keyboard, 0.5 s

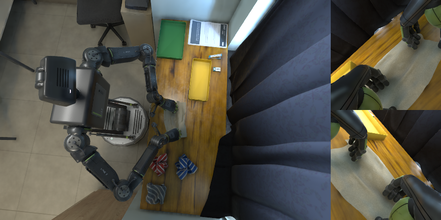R 42 1141 68, -1 100 4, 92 -1 39, 46, tips 15 16 124, 21 77 125, 4 77 125, -13 78 122, -28 79 109. L 25 1143 225, 1 100 -3, -97 2 24, 45, tips 15 -17 124, 21 -77 125, 4 -77 125, -13 -78 121, -28 -79 110. Base. Camera 1922, 0 98 20, 100 0 0

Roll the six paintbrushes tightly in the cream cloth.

R> d1 f4 L> a2 f3 w1
